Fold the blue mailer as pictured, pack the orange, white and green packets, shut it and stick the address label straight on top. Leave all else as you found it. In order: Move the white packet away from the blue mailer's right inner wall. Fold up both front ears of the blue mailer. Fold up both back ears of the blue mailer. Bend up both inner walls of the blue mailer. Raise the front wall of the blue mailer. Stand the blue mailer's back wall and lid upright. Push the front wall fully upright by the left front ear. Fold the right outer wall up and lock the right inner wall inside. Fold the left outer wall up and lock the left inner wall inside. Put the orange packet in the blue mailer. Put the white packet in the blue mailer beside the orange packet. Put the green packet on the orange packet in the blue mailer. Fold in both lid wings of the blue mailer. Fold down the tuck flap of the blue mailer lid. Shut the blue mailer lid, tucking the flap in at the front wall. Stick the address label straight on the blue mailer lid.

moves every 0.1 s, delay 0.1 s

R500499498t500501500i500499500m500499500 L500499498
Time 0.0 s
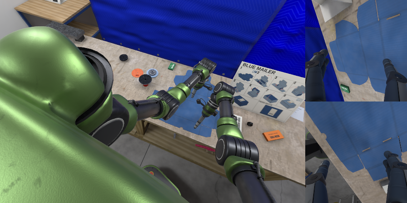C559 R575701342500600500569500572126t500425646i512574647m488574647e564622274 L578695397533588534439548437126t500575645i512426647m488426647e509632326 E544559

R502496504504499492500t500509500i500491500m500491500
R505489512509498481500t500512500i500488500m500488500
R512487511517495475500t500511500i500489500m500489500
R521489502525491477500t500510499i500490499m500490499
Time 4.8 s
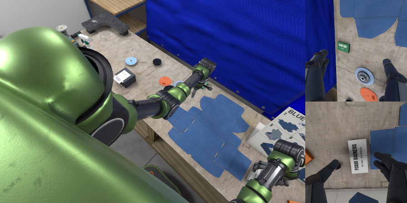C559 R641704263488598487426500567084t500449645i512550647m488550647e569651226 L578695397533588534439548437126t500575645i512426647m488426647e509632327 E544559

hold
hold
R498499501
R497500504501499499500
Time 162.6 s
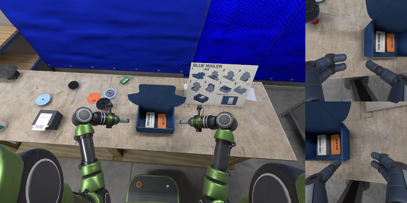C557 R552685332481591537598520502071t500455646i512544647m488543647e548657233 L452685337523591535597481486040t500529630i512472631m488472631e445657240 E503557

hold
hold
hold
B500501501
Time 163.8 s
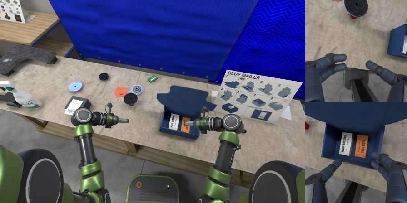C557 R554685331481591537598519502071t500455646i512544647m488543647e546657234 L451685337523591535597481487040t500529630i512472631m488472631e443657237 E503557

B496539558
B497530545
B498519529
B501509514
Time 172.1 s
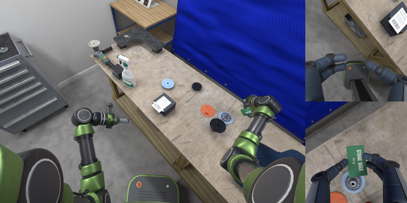C557 R647698359531595510530500405037t500473645i512524646m488529647e578649272 L451685337523591535597481486040t500529630i512472631m488472631e445657239 E503557

R420489474504468503500
R420489473504468504500
R420489474504468504500
R420489474504468504500
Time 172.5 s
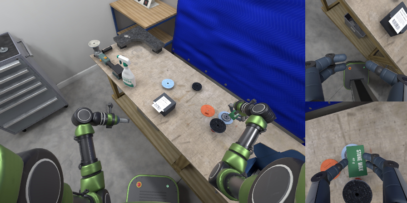C557 R620694351521595524562506422036t500473645i512524646m488529647e563656256 L451685337523591535597481486040t500529630i512472631m488472631e445657239 E503557

R420489474504468504500
R420490474504468504500
R420490474504468504500
R421490474504468504500
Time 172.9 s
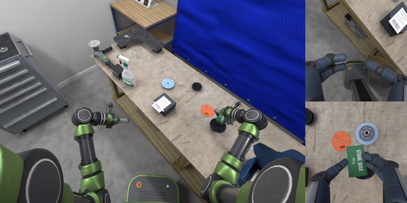C557 R595691344509594533584511447036t500473645i512524646m488529647e554657246 L451685337523591535597481486040t500529630i512472631m488472631e445657239 E503557

R421490474504468504500
R421490474504468504500
R421490474504469504500
R425490476504470504500
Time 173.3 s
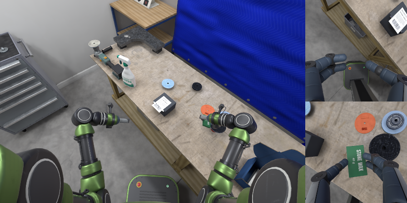C557 R571688336494592538596515478036t500473645i512524646m488529647e549657237 L452685337523591535597481486040t500529630i512472631m488472631e445657239 E503557

R444493482503478504500
R467496489502486503500
hold
Rt500506499i500496498m500491498
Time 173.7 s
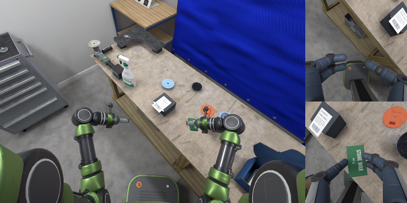C557 R554685331482591538598519501036t500473645i512524646m488529647e548657233 L452685337523591535597481486040t500529630i512472631m488472631e446657240 E503557

hold
hold
hold
hold
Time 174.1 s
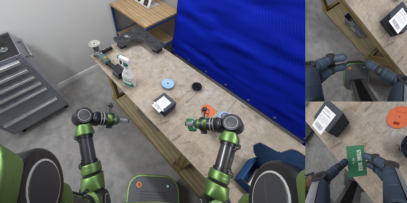C557 R554685331481591538598519502037t500472645i512524646m488529647e548657233 L452685337523591535597481486040t500529630i512472631m488472631e445657239 E503557

R499499498
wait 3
B500500499
B496495491
B488488476
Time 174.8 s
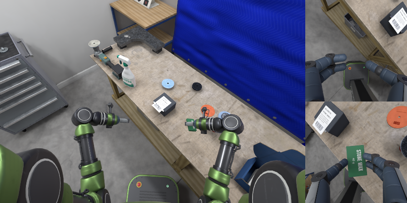C557 R553685331481591538598519502037t500472645i512524646m488529647e549657232 L452685337523591535597481486040t500529630i512472631m488472631e446657239 E503557

B480479459
B473472445
B467467435
B464465430
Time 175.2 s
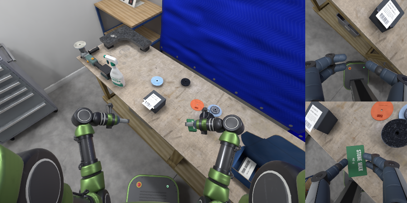C557 R554685330481591538598519502037t500472645i512524646m488529647e551657228 L453685336523591535597481486040t500529630i512472631m488472631e449657237 E503557

B465465430
B468468435
B473473445
R496499501 B480480459
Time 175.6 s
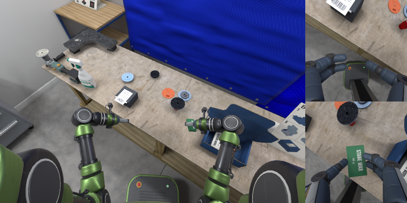C557 R553685331481590538598520503037t500472645i512524646m488529647e548657232 L451685338522591535597481487040t500529630i512472631m488472631e445657240 E503557

B489489476
B496494488
B500491486
B501480471
